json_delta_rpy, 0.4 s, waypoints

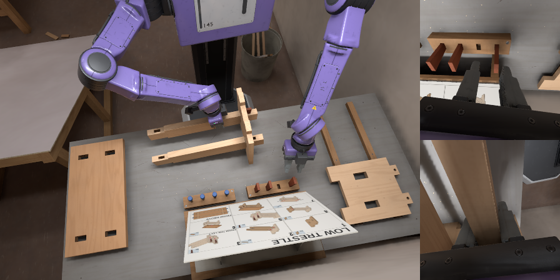R 362 -75 96, 1 19 -98, -100 2 0, 28. L 614 134 144, 34 -8 -94, 23 97 0, 33. Base. Camera 819 -171 1031, -39 4 -92, 20 98 -4

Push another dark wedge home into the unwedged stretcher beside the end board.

{"right": {"position": {"x": 0.2, "y": -0.2, "z": 2.4}, "rotation": {"roll": -0.3, "pitch": -0.2, "yaw": 0.2}, "grip": 0.00}, "left": {"position": {"x": 28.3, "y": 8.4, "z": -16.0}, "rotation": {"roll": -0.6, "pitch": -1.5, "yaw": 10.8}}, "base": {"forward": 0.1, "left": 0.0, "turn_left": 0.0}}
